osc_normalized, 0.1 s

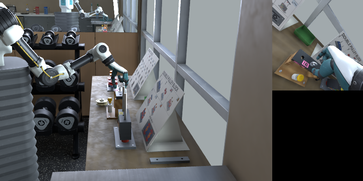R 564 -290 161, -9 -15 -99, 87 -49 0, 23, tips 15 20 124, 15 73 125, 6 43 74, -10 40 66, -22 38 60. Base. Camera -356 -1697 661, 56 77 -30, 81 -58 2

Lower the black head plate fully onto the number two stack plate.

[-0.003, 0.000, -0.010, 0.000, 0.000, 0.000, 0.52, 0.000, 0.000, 0.000, 0.000, 0.000, 0.000, 0.000, 0.000, 0.000, 0.000, 0.000, 0.000, 0.000, 0.000, 0.000, 0.000, 0.000, 0.000]
